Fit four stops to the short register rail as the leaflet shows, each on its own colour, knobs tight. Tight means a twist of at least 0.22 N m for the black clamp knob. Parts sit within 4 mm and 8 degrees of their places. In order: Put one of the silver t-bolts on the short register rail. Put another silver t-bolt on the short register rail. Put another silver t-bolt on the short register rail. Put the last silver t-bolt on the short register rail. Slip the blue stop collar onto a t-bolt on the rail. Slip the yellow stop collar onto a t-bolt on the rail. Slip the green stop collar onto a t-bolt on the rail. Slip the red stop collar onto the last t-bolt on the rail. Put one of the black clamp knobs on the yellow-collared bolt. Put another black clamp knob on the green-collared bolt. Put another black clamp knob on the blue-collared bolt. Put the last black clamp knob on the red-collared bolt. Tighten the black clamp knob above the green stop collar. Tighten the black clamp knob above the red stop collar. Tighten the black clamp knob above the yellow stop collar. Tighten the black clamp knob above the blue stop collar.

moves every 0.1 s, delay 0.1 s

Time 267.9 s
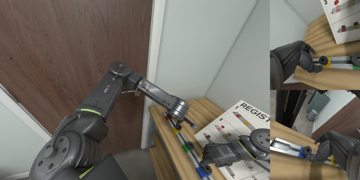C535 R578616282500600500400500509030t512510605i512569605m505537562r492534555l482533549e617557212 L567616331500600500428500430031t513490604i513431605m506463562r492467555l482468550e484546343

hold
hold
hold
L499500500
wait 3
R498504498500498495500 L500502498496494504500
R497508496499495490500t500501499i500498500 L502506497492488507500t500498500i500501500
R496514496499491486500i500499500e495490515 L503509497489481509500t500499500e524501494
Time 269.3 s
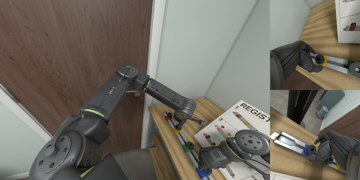C535 R578623281518598501402518495029t512511604i512568605m505537562r492534555l482533549e615554218 L568622330492598483456481412029t513489604i513432605m506463562r492467555l482468550e493547340

L499509499500479500500e518494492
L499506499500469501500e527483485
L498502499500455501500e535476478
L498499500500444501500e540473472
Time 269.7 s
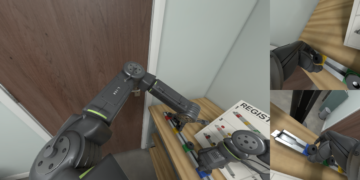C535 R578624281519598501402519492029t512510604i512568605m505537562r492534555l482533549e615554218 L568624329498598480489480403029t513489604i513432605m506463562r492467555l482468550e501542336

Rt500503500i500497500 L498498499501443500500t500497500i500503500e537478472
R499500499500501500500t500509500i500492500 L498498499501459500500t500492500i500508500
R499500499500502500500t500512500i500488500 L499498499501479500500t500488500i500512500
Rt500508500i500492500 L499499500500494500500t500492500i500508500
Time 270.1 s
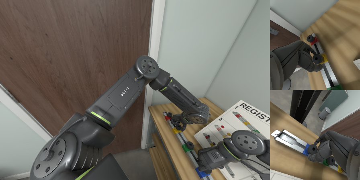C535 R578624281518598501402519492022t512515604i512563605m505537562r492534555l482533549e614554219 L567624330508598482537480409022t513485604i513437605m506463562r492467555l482468550e509537330

R499499500500502500500t501507499i501493499m500500499l501500500 L499500500500501500500t500492498i501509498
R499499500500502500500t502519495i503481494m500500497r500500498l501500498 L499500500t502480494i503521493m500500498r500500498l500499498
R499499500500506500500t504530489i505471488 L499500500500506500500t503468488i505531487m500500497l501500498e501499499
R500500500500526499500t504531488i505470487m500500497r500500497 L500499500500526500500r500500497l501500498
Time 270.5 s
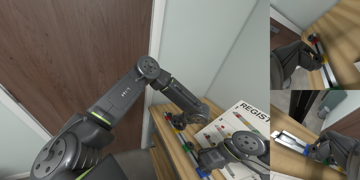C535 R578624281518598500402518496016t512520604i513558605m505537560r492534554l482533548e615554218 L568624330508598482537480409017t513481604i512441605m506463560r492466554l482467548e510537329

R500500500500548499500t504533487i506468486m500500497l500500498e505488480 L501499500500548500500t503470489i505528489m500500497l501500498
R501500500501564499500r500500498 L501500500500565500500t502473491i504525491r500500498e468510522
R501500501501571500500m500500497r500500498l500500498 L501500499500571499500t501482495i503517495m500500497r500500498l500500498e457524530
R501500501501572500500t504531488i506470487r500500498e499471486 L501500499500572499500t501485496i503515496r500500498l500500498
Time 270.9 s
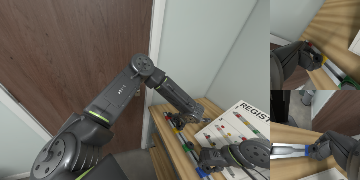C535 R578624281518598491413520546015t512520604i512558605m506537557r492534552l482533546e616551213 L568624330497598480486480403016t513480604i512441605m506463558r492467551l483467546e505536332

R500500500500571500500t503528490i505473490m500500498r500500498l500501498e501489488 L501499499501571498500t501481495i503520494m500500497r500500498
R500500499501571500500t503526491i505474491m500500498r500500498e503507490 L501499498501571499500t502477493i504523492r500500498l500499498e468511514
R501500499501572500500t503525491i504475491m500500498r500501498l500501498 L501500497500572499500t501474491i504526490m500500498r500499498e469519514
R502500500502574499500t504524492i504476492m500501498 L500500497500573499500t501471489i505529488m500499498
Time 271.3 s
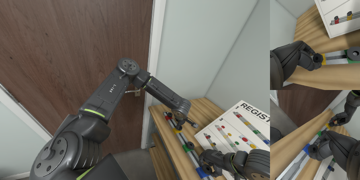C535 R578624281505598480475521595015t511520604i513559605m506537554r492533549l482534544e617545208 L568624330484598489419480445016t514480604i512441605m506463554r492467549l482467544e492541339

R502500500502575499500r500501499l500501499e498510518 L499500498499573499500t502469487i506532486l500499499
R501500500501575499500t504523492i504477492e493503530 L498499498499573499500r499499499
R501500499501574499500r500501499e483482544 L498500498499573499500
R500500498500574499500t505523493e471461555 L497500498499574499500t501471488
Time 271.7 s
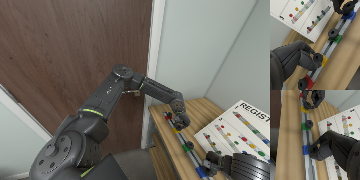C535 R578624281488598484556520580016t511520604i512558605m506538553r492535548l482535543e616549213 L568624330481598506405480525015t514479604i512441605m506462553r492465548l482465543e485549343

R500500498499574498500t505524492i504476491e459446560 L496500498499574499500i506531487r500499499
R500499497499574498500e455451555 L495500497498574500500t501473489i506530488e530522492
R499499497499572498500t505520494i504480494r500501500e464472543 L495500497498572500500t500478493i504524492e537512488
R498499498499553499500t501508499i501492499 L496500497499553501500t501491498i502510498e532504490
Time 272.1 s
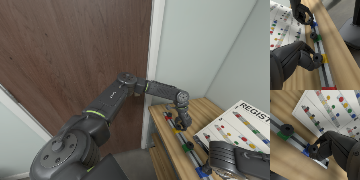C535 R578624281480598501598520500016t511520604i512559605m506538553r492535547l482535543e602532233 L568624330495598518466481592015t512479604i512440605m506462553r492464547l482465543e493559341

R498499498499531499500t499500500i500501500r500499500e491500513 L497500498499531501500t501500500i500501500r500501500e521498492
R498500499t500499500i499501500r500499500 Lt502501500i500499500
R498500499t501498500i500501500 Lt502501500i500499500
Rt501497500i500501500 Lt501502500i500499500
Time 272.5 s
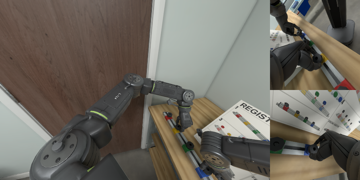C535 R578624280482598505595519474019t510518604i512561605m506538553r492535547l482535543e600532237 L568625329499598518492482598019t513482604i512437605m506462553r492465547l482465543e498558339

Rt501494500i500504500m500500501r500500501l500500501 Lt501505500i500497500m500500501r500500501l500500501
Rt501492500i500509500m500499504r500499503l500498502 Lt500510500i501492500m500501504r500500503l500500502
Rt501494500i500507500m500500505l501497503 Lt500507500m500500505r500499504l500501502
Rt501497500i500503500m500500505r500499506l500499503 Li501497500m500500505r500501505l500502505
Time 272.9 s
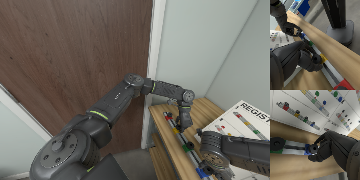C535 R578624281482598505595519474028t511512604i512568605m506537555r492534549l482534544e600532237 L568625329499598518492482598028t513488604i512432605m506463555r492466549l482465544e498558339

Rt501499500m500500505l500500502 Li500501500m499500505r500501503l500501503
Rt501500500m500499504l500500502 Lt499500500i500502500m499501504r500500502l500500503
R500499499500485500500t501500500m500499503 L500499499501485500500m500501503r500500502
R501499498500461500500r499500501e506493487 L501499499501461500500l501500502e483493506
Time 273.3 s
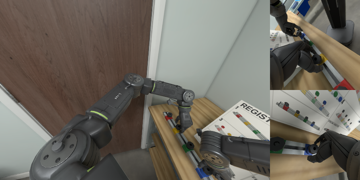C535 R578624280482598504596519477030t512510604i512569605m506536561r492533554l482533548e600532236 L568625329498598518489482598030t512490604i512431605m505464561r492466553l482467548e498558339

R501499499500441500500l500500501 L502499499500440500500t500499500m500500501r500500502
R499499499500430501500r500500501l500500501e519499469 L502498499500430500500e473479508
R498500499500427501500l500500501e529515459 L501498500499427499500r500500501
R498500500500426500500l500500501e534526452 L501499500499426499500e489459498
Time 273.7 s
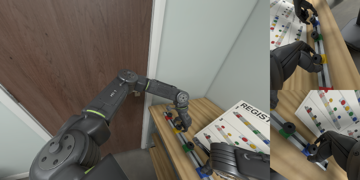C535 R579624280483598490586520547030t512510604i512569605m506536562r492533555l482533549e606531227 L568625330485598513426480564029t512490604i512432605m505464562r492466555l482467550e490551342

R498500500501428500500e531530452 L501499500499428499500
R499499499501432500500l501500501e523523458 L500498499499432499500e507464490
R499499499501435501500e516517465 L499498499499435499500e502491497
R498499499501435501500 L499499500499435499500e498514504
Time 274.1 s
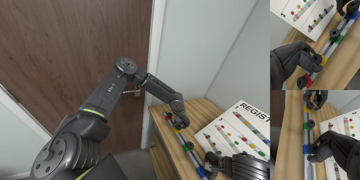C535 R578625280496598480524520595030t512510604i512569605m506536562r492533556l482533550e613539214 L567625330480598498402480491029t512489604i512432605m505464562r492466555l482467550e489539340

R498499500501434501500 L500499502500433499500
R498499501501434501500e505512492 L500499503501432499500
R499499501501435501500e509532492 L500498502501433499500
R499499499501433501500 L499498500501432500500e532500488
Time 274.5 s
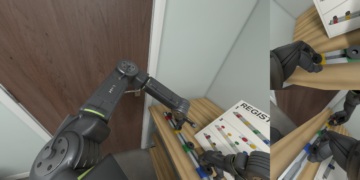C535 R578624280510598482452521585030t512510604i512569605m506536562r492533556l483533550e616543209 L568624330488598484436480425029t512489604i512432605m505464562r492466555l482467550e493543339

R499499497501429501500 L498499500500429500500e536496484
R498499498501426502500 L497500499500427501500e542488477
R497499498500426502500t500501500i500499500 L497500499500426501500t500499500i500501500e545481470
R497499499500443502500t500507500i500493500 L497499499501443501500t500493500i500507500e538482472
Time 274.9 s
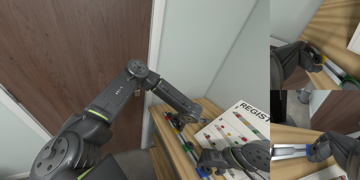C535 R578624280519598493407520532030t512510604i512569605m506536562r492533556l483533550e616551212 L568625330501598480502480402029t512489604i512432605m505464562r492466555l482467550e501541336

R498499499500467501500t500512500i500488500 L499498499501467501500t500488500i500512500
Rt500512500i500488500 L499498499t500489500i500512500
R499499499500498499500t501505499i501494499 L499498499500498500500t501495499i501506499
Rt502515496i503484495m500500498r500500498l500500499 Lt502485496i503516495m500500498r500500498l500500499
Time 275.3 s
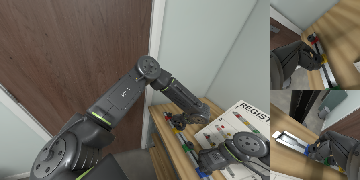C535 R578624280519598501402519494018t512518605i512560606m506536562r492533556l483533550e615555218 L568624330508598482539480410017t512482605i512440606m505464562r492466555l482467550e510537329

R499500500501503500500t503527490i505472489m500500497l500500498 L499499500500503500500t503473490i504527489m500500497l500500498
R499500501501519500500t503532487i505469486r500500497e502493492 L500500500500519500500t503468488i504530487r500500497
R499500502500542499500t503532487i505468486m500500497l500500498 L500499500500542500500t503467487i506531487m500500497l501500498
R500499503500561499500t503532487i506468486m500500497r500500498l500500498 L500499499500561500500m500500497r500500498l501500498e472502518
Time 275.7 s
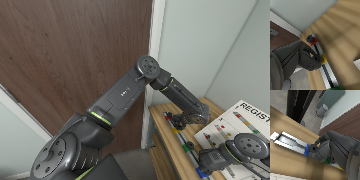C535 R578624280519598497403519513015t512520604i513559605m506536559r492533553l482533548e615552215 L568624330504598481521480404015t513480604i513441605m505464559r492466553l482467548e508536330

R500499504500570500500r500500498 L501500499500570499500i505531486r500500498e460516527
R500500504501571500500t505531488i504469487m500500497r500500498l501501498 L501500499500571499500t503469488i506531487m500500497r500500498l500500498e456525529
R500500503501569500500t505530489i504471488r500500498e497477494 L500499499500569499500t502471489i505530488r500500498l500500498
R500500502501569500500t505528489i504473489m500500498r500500498l500501498e501498493 L500500499500569499500t502472489i505528489m500500498r500500498
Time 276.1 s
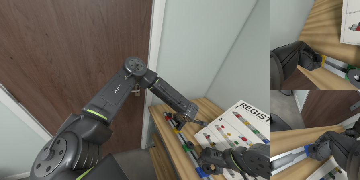C535 R578625281512598484442520579015t512519604i514558605m506536555r492533551l483534545e616544211 L568625330489598483445480419015t514480604i512441605m505464555r492466550l482467545e496541338

R500500501501571501500t504527490i503474490m500501498r500500498l500500498 L500500499500571499500t501473490m500499498r500500498l500499498
R501499501501572500500i503475491 L500500498500572499500i503527490
R501499500501572499500t505526491i504477491r499501499l500501499 L499500498500571499500t501474491r499499499
R501499500501572499500t505525492i502478492m500501499e495509524 L499500498500571499500e491521506
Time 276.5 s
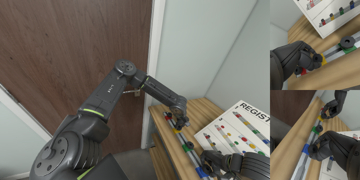C535 R578625281496598480518520596015t509520604i517557605m506537553r492533549l482534543e616547210 L568625330480598497403480485015t512479604i519441606m505463553r492466548l482466543e487544342

R499500500501573499500t509527491i500476491r500501499e488492537 L498500498499572499500t504471489i499530487m500500499r500499499l500499499
R500500499500574499500e476469550 L498500498499573499500t507470487i498532485r500499499
R500499498500574499500t508526492i502477492r500501499e464454557 L497500498498574499500
R499499499499574498500t511527491i499475490e457453557 L497500498498574499500t508470487i503531486r500499499
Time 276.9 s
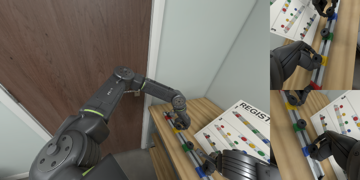C535 R578625281482598491584520550015t508520604i517558605m506538553r492535548l482535543e610540224 L568625330485598513424480562015t512479604i513441605m505463553r492465547l482465543e488554343

R499499499499574498500t512528489i500473488e457464550 L496500498498574499500t505471488i504529488
R499499498499564499500t505517496i503484496e468480536 L497500498499564499500t501483495i502517495e533510489
R498499498499542499500t498502500i502497500 L498500498500542500500t498499500i501502500
R498499500499521500500t497500500i501501500 Lt498501500i501499500r500501500
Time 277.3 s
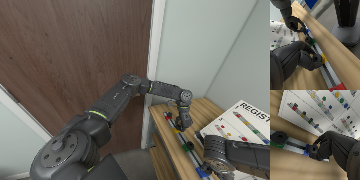C535 R579625281481598504597519485017t510519604i514559605m506538553r492535547l482535543e600531235 L568625330497598518482482597016t515480604i512441605m505463553r492464547l482465542e495559341

R498500500499508500500t499499500i501501500 Lt498501500i501498500
R498500499t500498499i501501500 L499499499500502500500t499501500i501498500
Rt500497499i501502500 L499499499t499502500i500498500
Rt502491500i500508500m500499503r500499502l500499502e500500500 Lt499509499i500492500m500501503r500500501l500500502e503497499
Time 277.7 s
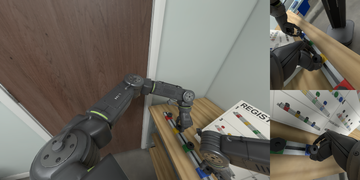C535 R578625281482598505595519474021t507517604i516561606m506538553r492535547l482535543e598531237 L568625329499598518493482598020t513483604i513438605m505463553r492465547l482465542e498558339

Rt504493501i499509500m500500505r500499505l500499503 Lt500508500m500500505r500501505l500501503
Ri498506500m500500505 Lt500505500i500496500m500500505l500502505
Rt503499500i498501499m500500505l501498503 Lm500500505l500501503
R499499499500497500500i498499500m500499504r500500502l501498503 L500499499500497500500m500500505r500499503
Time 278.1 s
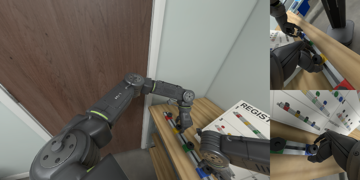C535 R578625281482598505595519474031t511510605i514569605m506538558r492534552l482534546e598531238 L568625329499598518492482598030t513490604i513431605m505463558r492466552l482467547e499557339

R500499499500478500500i499499500m500499504 L500499500500478500500r500499503l500500501
R500500498500455500500t501500500r500500502 L501499500500454500500
R500500498500437500500r500500502l500500501 L501499500500436500500m500500501r500501502l501501503e473484509
R498499499500428500500e526508465 L501499500500428500500
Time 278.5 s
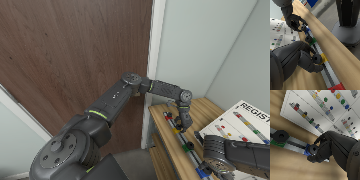C535 R578625281481598497597519513030t512510604i513568605m506537562r492534554l483532549e601529233 L568625330491598517454481587030t513490604i513432605m505463562r492466555l482467548e493555341

R498499500500426500500e536524454 L501498500500426500500
R498500500500426500500l500501501e538534449 L501499500499426499500
R500500500501430500500e529527453 L501498500499430499500e506452488
R499499499501433500500e521521460 L499498500499434499500e509465488
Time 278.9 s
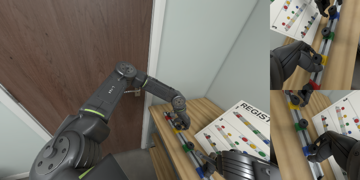C535 R578625281488598484561520576030t513510604i513568605m506537562r492534555l482533550e609535223 L568625330481598507407480531030t513490604i513432605m505463562r492467555l482467550e489545341

R498499499501435501500e515517467 L498498499499435499500e504491497
R498499499500433501500e509510478 L499499500499433499500e499520506
R498499500501432501500 L500499502500430499500e504528506
R498499501501432501500e505518494 L500499504501429499500
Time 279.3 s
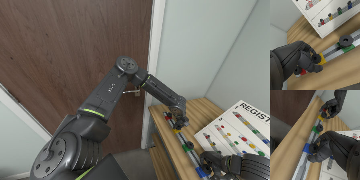C535 R578625280503598479489521597030t513510604i513568605m506537562r492534555l482533550e615541212 L568625329482598491411479459030t513490604i513432605m505463562r492467555l482467550e490539340

R498499501501432501500 L499499502501429499500
R499499499501430502500 L499499500501429500500e534501487
R498499497500427502500 L498499499501427500500e541488479
R498499497500425502500 L497499499500426501500e547479471
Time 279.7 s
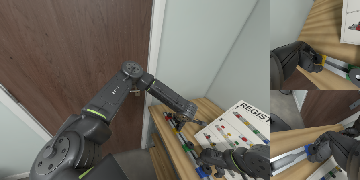C535 R578625281516598487423520560030t513510604i513568605m506537562r492534555l482533550e616547210 L568625330495598481470480407030t513490604i513432605m505463562r492467555l482467550e496544339

R497499498500431502500t500504500i500496500e493515528 L497498500501432501500t500496500i500504500e543479470
R498499499501454502500t500510500i500491500 L498498500501454501500t500490500i500510500
Rt500512500i500488500 Lt500488500i500512500
R499499500500494500500t500503500i500496500 L499499499500494500500t500494500i500506500
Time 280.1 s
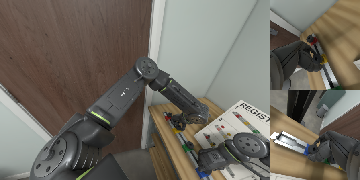C535 R578625280518598501402518495019t513518604i513561606m506537562r492534555l482533550e615554218 L567625330508598482539481410019t513483605i513439605m505463562r492467555l482467550e510538330

R499499500500500499500t501509498i501490497m500500499r500500499l500500499 L499499499500501500500t501491498i501509498m500500499r500499499l500500499
R499499500500502499500t502522493i503478492m500500497r500500498l500500498 Lt502479494i503521493m500500497r500500498l500500498
R499499500500509499500t504533487i505469486 L499499499500509500500t503468487i505531486r500500497
R499499501500530499500t503531488m500500497r500500498l501500498e503493489 L500499499500530500500m500500497l501500498e491495504
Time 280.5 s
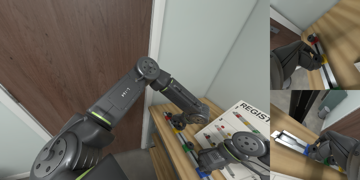C535 R578625280519598500402519497015t513520604i513558605m506537560r492534554l482533549e615554218 L568625330507598482537481409015t513480604i513441605m505463560r492466554l482467548e510538329

R499499502500552499500t503532487i505469487m500500497r500500498l501500498 L501499499500552500500t503468487i505532486m500500497r500500498l501500498
R500500503501567500500r500500498e503477480 L501499499500566500500r500500498e466509522
R500500503501571500500m500500497r500500498l500500498 L501499499500571499500t502469487i506531486m500500497r500500498l500500498e458518527
R501499503501570500500e495465493 L501500499500569499500t501470488i505530487r500500498l500500498e456525527
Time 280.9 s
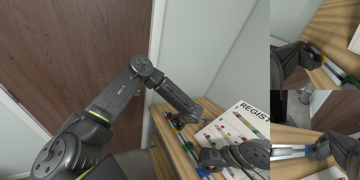C535 R578625281516598488421520558015t512520604i513558605m506537557r492534551l483533546e616547212 L568625330494598481472480406015t514479604i512441605m505463557r492467551l483467546e501539335

R500500501501567500500t503530488i504470488m500500498r500500498l500500498e499484492 L500500499500567499500t500472490i505529489m500500498r499500498
R500500500501567501500t503529489i504472489m500500498r500500498e502504493 L500500499500568499500t500473490i504528489m500500498r499500498l500499498
R501500500501570501500r500500498l500501498 L500500498500570499500t500474490i503527489r500499498
R502500500501572500500t506528490i503473490m500501498r500501498 L500500497500571499500t501474491m500499498
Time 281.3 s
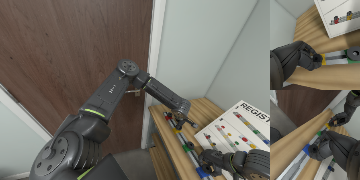C535 R578625281505598481476520595015t510520604i513558605m506537554r492534549l482533545e616543210 L568625330484598489418480446015t513479604i516441605m505463554r492467549l482467544e492543340

R502499501501573499500t506526491i504474491 L499500497500571499500t503472489i501530487r500499499l500499499
R502499500501573499500i504475491l500501499e494507527 L499500498499571499500t503473490i504529489
R501500500501573499500t505525491r499501499e485487540 L498500499499572499500
R500500499500573499500i503476491e472467553 L498500498499573500500t501474491i504528490r500499499l500499499
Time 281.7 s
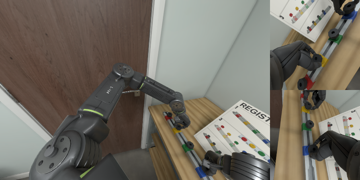C535 R578625281487598486563520575016t511520604i514558605m506538553r492535548l482535543e614546217 L568625330482598507408480533015t514479604i512441605m505462553r492466548l482466543e486550343

R500500498499574499500e460453558 L497500498499574500500t501475491i505527490
R500499498499574499500e457458554 L497500498498574500500t500476492i505526491e530523492
R500499498499573499500t509523493r500501500e465477543 L497500498498572500500t500480494i504522493r500499500e535514488
R499499498499556499500t505509498i497490497 L497500498499555500500t500491498i500510498e531504489
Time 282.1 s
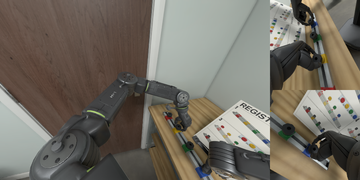C535 R578625281480598498597520513014t507521603i519557605m506538553r491535547l482535543e605535230 L568625330491598517455481587016t512480604i517441606m505462553r492465547l482465542e491557342

R498499499499533499500t502499500i499501500r500499500 L498500498499533500500t503500500i496500500r500501500
R498500499499514500500t501498500i499502500r500499500e496501507 Lt503501500i499498500r500501500e511496495
Rt501498500i500501500 Lt501501500i499498500
Rt501498500i500501500 Lt501501500i499498500
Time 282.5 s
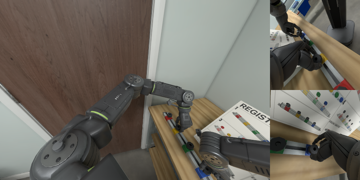C535 R578626281482598505595519474018t507518604i518561605m506538553r491535547l482535543e600533237 L568626329499598518492482598019t514482604i513439606m505462553r492465547l482465542e499558339

R499499499t501495500i500504500 Lt500504500i498496500r500500501l500500501
Rt503491500i499510500m500499504r500500502l501498502 Lt500509500i500492500m500501504r500501503l500501503
Rt503493501i496509500m500498506r500499505l500498504 Lt499507500i500494500m500500505l501503503
Rt503496501i496505500m500499506r500499504 Lt499504500i501497500m500500505r500501505l500501503
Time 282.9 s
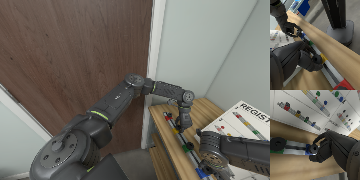C535 R578625281482598505595519474027t509512604i517567606m506537555r492534548l482534544e600533237 L568626329499598518492482598027t514488605i512433606m505463555r492466549l482465544e499558339

R500500499500499500500t502499501i496499500m500500505 L500499499501499500500m500500505
R500500498500481500500t502500500m500501504r500500502l500500501 L500499499501481500500m500501504l500500502
R500500497500457500500l501500501 L501499499500457500500m500501504r499500503l501501504e480492507
R500499497500438500500r500500502l501500501e512493476 L501499500500437500500
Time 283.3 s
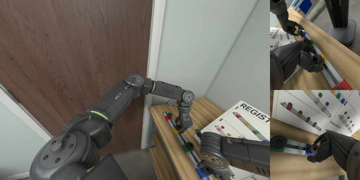C535 R578625281481598501598519492030t512510604i513568606m506537562r492534553l482533547e601532235 L568625329495598518474481595030t513490604i513432606m505463561r492467553l482467548e496557340

R499499498500429500500r500500502l501500501e520500467 L501498500500428500500l500500501
R498498500500426500500l500500501e529514459 L501498500500426499500l500500501
R498500500500426500500r500500502l500500502e533526453 L501499500499426499500e492460496
R499500500501429500500e530529453 L501499500499430498500
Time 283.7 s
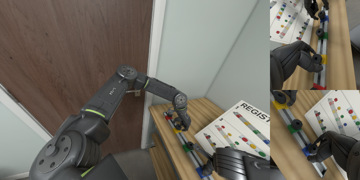C535 R578625281486598486571520568030t512510604i513568606m506537562r492534555l482533549e609534223 L568625330482598509412480543030t513490604i513432606m505464562r491467555l482467550e490545341

R499500499501434500500e522523460 L500498499499434499500e511461486
R499499499501437501500e515517468 L499498499499437499500e507484493
R498499499501437501500 L499499500499436499500e499514504
R498499500501435501500e502499490 L500499502500434499500e500527508
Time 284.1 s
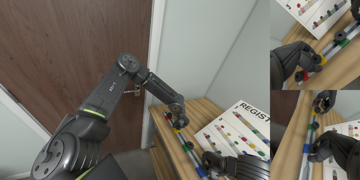C535 R578625280500598480503520598030t512510604i513568606m506537562r492534556l482533550e614540212 L567625330481598494406480471030t513490604i513432606m505464562r491467555l482467550e491537339

R498499501501435501500e505514492 L500498503501433499500
R499499501501435501500e509533492 L499498503501433499500
R499499499501432501500 L499499500501432499500e530502489
R499499497501429501500 L499499500501429500500e535499485
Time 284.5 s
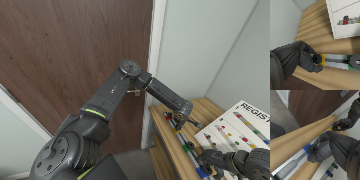C535 R578625280513598485435520573030t512510604i513568606m506537562r492534556l482533550e616547209 L568625330491598482454480414030t513490604i513432606m505464562r491467555l482467550e496542338

R498499497500426501500 L497500499500427501500e543488476
R497499498500426501500t500502500i500499500 L496500499500427501500t500498500i500501500e544484471
R497499499500444502500t500508500i500493500e493511525 L497498499500445501500t500493500i500507500e535486475
Rt500512500i500488500 Lt500488500i500512500
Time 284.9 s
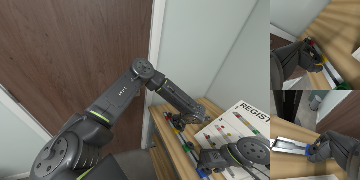C535 R578625280519598499402519503027t512512604i513566606m506537562r492534556l482533550e615554216 L567625330506598481530480407027t513488605i513434606m505464562r491467555l482467550e508538331

Rt500512500i500488500 Lt500488500i500512500
R499500499500499499500t501506499i501493498 L499499499500498500500t500494499i501507498
R499500499500502499500t502516495i503483494m500500498r500500498l500500498 L499500499500501500500t501484495i503518494m500500498r500499498l500500498
R499500500500504499500t503528489i505472488m500500497 L500500499500504500500t502472490i504529488m500500497r500500497
